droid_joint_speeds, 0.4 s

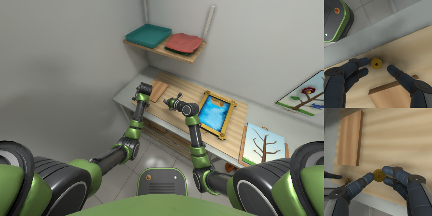R joints -11 1 120 38 -63 120, 576 -51 901, 54 18 -82, -33 -85 -41, 15, tips 0 -16 143, 12 17 145, -12 17 145. L joints -14 22 93 -27 -85 -141, 631 139 841, 0 0 -100, 86 51 0, 35, tips 0 27 145, 12 -26 146, -12 -26 147. Torso joints 543. Base. Head 0 55. Camera 106 0 1538, 57 0 -82, 0 -100 0

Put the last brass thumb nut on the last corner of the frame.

[0.00, 0.00, 0.00, 0.00, 0.00, 0.00, 1.00, 0.000, 0.000, 0.000, 0.000, 0.000, 0.000, 0.000, 0.000, 0.000, 0.00, -0.02, -0.03, -0.01, 0.05, 0.03, 0.72, 0.000, 0.000, 0.000, 0.000, 0.000, 0.000, 0.000, 0.000, 0.000, 0.000, 0.000, 0.000, 0.000, 0.00, 0.00]
